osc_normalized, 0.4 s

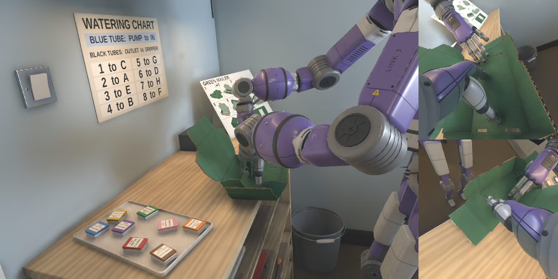R 456 -154 862, 12 -36 -92, -37 85 -38, 30, tips 56 104 74, 27 144 97, 4 153 102, -17 145 97. L 396 67 835, 2 -3 -100, -40 92 -3, 96, tips 15 12 123, 23 -106 124, 7 -106 125, -10 -41 66. Base. Camera 173 869 1241, 39 -87 -30, -92 -37 -11

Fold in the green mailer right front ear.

[-0.190, -0.386, 0.007, -0.003, 0.019, -0.381, 0.38, 0.000, 0.000, 0.000, 0.000, 0.000, 0.000, 0.000, 0.000, 0.000, 0.000, 0.000, 0.000, 0.000, 0.000, 0.000, 0.000, 0.000, 0.000, -1.00, 0.001, -0.006, -0.001, 0.000, 0.000, 0.000, 0.000, -0.006, 0.001, 0.000, 0.000, 0.000, 0.000, 0.000, 0.000]
